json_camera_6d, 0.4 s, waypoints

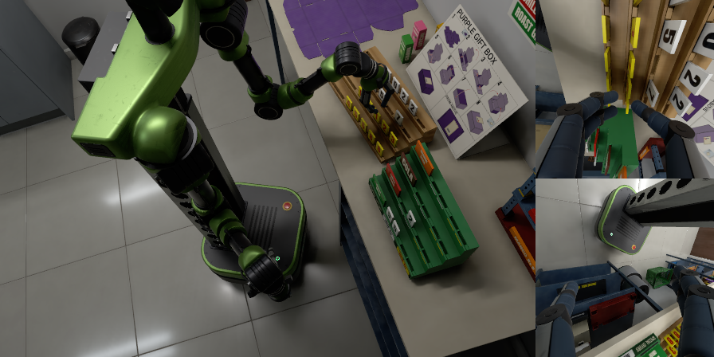R 31 290 1300, 5 -6 100, -44 -90 -3, 126, tips 0 -75 146, 12 74 147, -12 74 147. L 365 -239 1399, 30 62 72, 91 -42 -2, 17, tips 0 18 145, 12 -17 146, -12 -17 146. Base. Camera 2210, -15 -44 -89
{"right": {"position": [0.031, 0.290, 1.300], "rotation": [-0.897, 0.436, 0.071, -0.438, -0.898, -0.027], "gripper": 0.126, "thumb": [0.000, -0.075, 0.146], "index": [0.012, 0.074, 0.147], "middle": [-0.012, 0.074, 0.147]}, "left": {"position": [0.365, -0.239, 1.399], "rotation": [-0.290, -0.664, 0.689, 0.909, -0.416, -0.018], "gripper": 0.017, "thumb": [0.000, 0.018, 0.145], "index": [0.012, -0.017, 0.146], "middle": [-0.012, -0.017, 0.146]}, "base": [0.000, 0.000, 0.000]}

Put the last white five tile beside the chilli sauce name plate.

{"right": {"position": [0.031, 0.289, 1.300], "rotation": [-0.897, 0.436, 0.070, -0.439, -0.898, -0.025], "gripper": 0.126, "thumb": [0.000, -0.075, 0.146], "index": [0.012, 0.074, 0.147], "middle": [-0.012, 0.074, 0.147]}, "left": {"position": [0.392, -0.322, 1.455], "rotation": [-0.308, -0.660, 0.685, 0.897, -0.442, -0.023], "gripper": 0.018, "thumb": [0.000, 0.017, 0.145], "index": [0.012, -0.017, 0.146], "middle": [-0.012, -0.016, 0.146]}, "base": [0.000, 0.000, 0.000]}
